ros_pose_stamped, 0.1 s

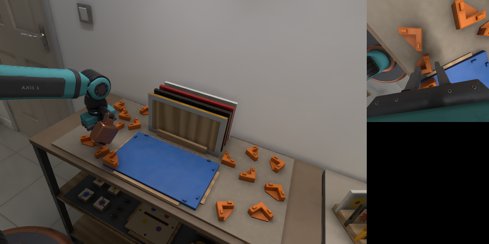R 494 -122 69, 0 0 -100, 94 -34 0, 35. Camera -10 -648 645, 76 31 -57, 42 -90 8
pose: {position: {x: 0.4945, y: -0.1219, z: 0.0687}, orientation: {x: -0.820, y: -0.573, z: 0.001, w: 0.000}}
gripper: {position: 0.0350}

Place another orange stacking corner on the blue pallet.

pose: {position: {x: 0.4943, y: -0.1223, z: 0.0647}, orientation: {x: -0.820, y: -0.573, z: 0.001, w: 0.000}}
